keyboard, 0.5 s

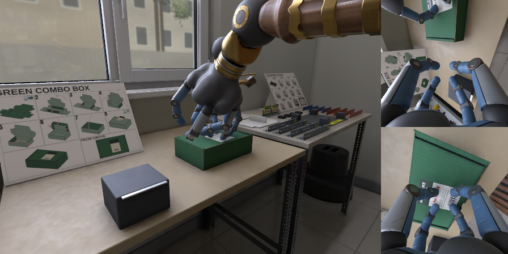R 104 216 727, -2 100 3, 22 4 -97, 46, tips 0 -33 179, 33 0 178, 0 32 178, -33 -1 179. L 5 136 531, -39 77 51, 89 45 0, 42, tips 0 31 179, 30 0 178, 0 -30 179, -30 0 179. Base. Camera 1067, 0 26 97, 100 1 0

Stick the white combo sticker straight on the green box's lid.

R> d8 r26 w6 k1 e2 l1 z29 thumb 0 -15 0 index 15 -1 1 middle 1 16 0 ring -16 2 0 L> a1 f1 z25 thumb 0 13 0 index 14 0 0 middle 0 -14 0 ring -14 0 0
